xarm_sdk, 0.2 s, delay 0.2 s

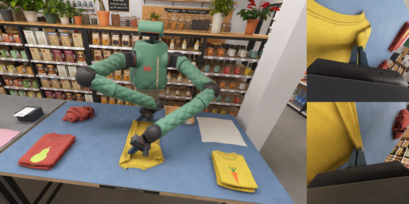R 499 -156 29, -16 -69 -71, -16 -69 71, 4. L 820 -220 33, -13 -60 -79, -18 -77 61, 5. Base. Camera 1421 -214 711, -86 16 -49, 16 99 5
right.set_servo_cartesian([499.2, -155.9, 28.7, 135.1, 0.1, -12.9])
right.set_gripper_position(33)
left.set_servo_cartesian([819.9, -220.1, 33.5, 142.1, -0.2, -13.0])
left.set_gripper_position(35)
base.move(0.0, 0.0, 0.0)

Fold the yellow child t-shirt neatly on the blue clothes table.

right.set_servo_cartesian([498.3, -158.1, 27.9, 134.9, -0.2, -12.9])
right.set_gripper_position(118)
left.set_servo_cartesian([819.5, -222.4, 32.9, 142.0, -0.2, -12.9])
left.set_gripper_position(136)
base.move(0.1, 0.1, 0.0)
